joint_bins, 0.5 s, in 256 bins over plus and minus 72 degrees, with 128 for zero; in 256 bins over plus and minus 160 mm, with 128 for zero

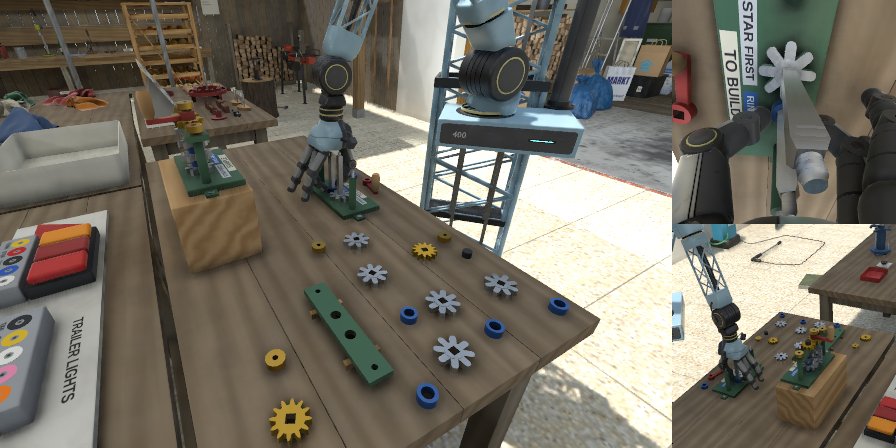R joints 48 25 -2 132 3 21 -14, 373 -367 39, 2 -3 -100, 78 -62 3, 25, tips 0 -27 175, 30 93 177, 0 22 177, -30 104 173. Torso joints 450. Base. Camera 1179 -36 436, -79 -31 -52, -36 93 -2

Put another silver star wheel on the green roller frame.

125 111 126 125 126 148 131 94 128 116 128 128 148 116 128 142 129 128 141 118 128 128 128 128
